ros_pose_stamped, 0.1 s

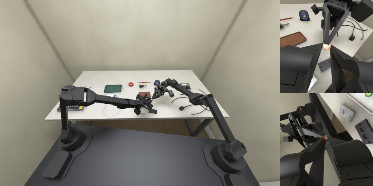R 413 -42 946, -69 61 -39, 33 -21 -92, 8. L 395 -24 945, 68 -57 -47, -66 -75 -5, 17. Camera -125 9 1511, 72 8 -69, 11 -99 0
right_pose: {position: {x: 0.4133, y: -0.0423, z: 0.9460}, orientation: {x: -0.750, y: -0.362, z: 0.211, w: 0.512}}
right_gripper: {position: 0.0080}
left_pose: {position: {x: 0.3950, y: -0.0240, z: 0.9446}, orientation: {x: 0.796, y: -0.314, z: 0.490, w: 0.165}}
left_gripper: {position: 0.0168}

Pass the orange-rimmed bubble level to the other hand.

right_pose: {position: {x: 0.4132, y: -0.0422, z: 0.9461}, orientation: {x: -0.749, y: -0.362, z: 0.211, w: 0.513}}
right_gripper: {position: 0.0037}
left_pose: {position: {x: 0.3949, y: -0.0238, z: 0.9445}, orientation: {x: 0.796, y: -0.313, z: 0.490, w: 0.166}}
left_gripper: {position: 0.0298}
